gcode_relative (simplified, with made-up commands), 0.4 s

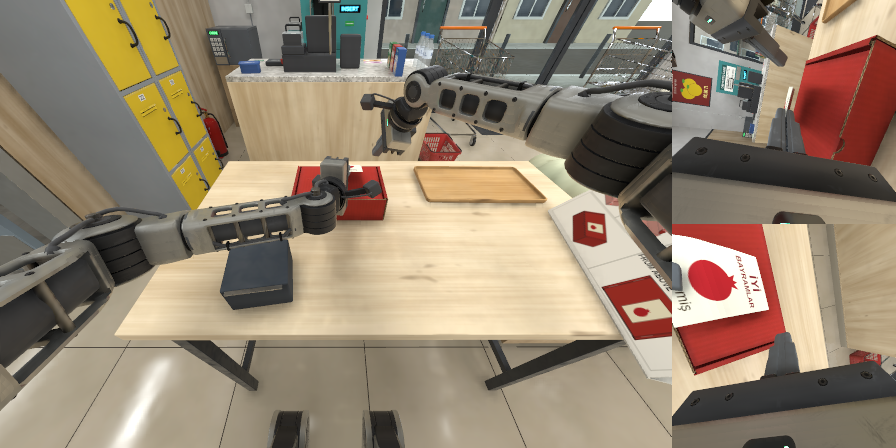R 689 -112 148, 48 25 -84, 87 0 50, 0. L 599 -24 142, 94 -26 -20, -21 0 -98, 0. Base. Head 0 45. Camera 122 0 437, 71 0 -71, 0 -100 0

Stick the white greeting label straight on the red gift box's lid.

T1 G91 G1 X0.0 Y1.6 Z-0.3 A0.0 B0.0 C0.0 S0.1
T2 G91 G1 X2.3 Y-1.4 Z-1.9 A0.0 B0.0 C0.0 S0.0
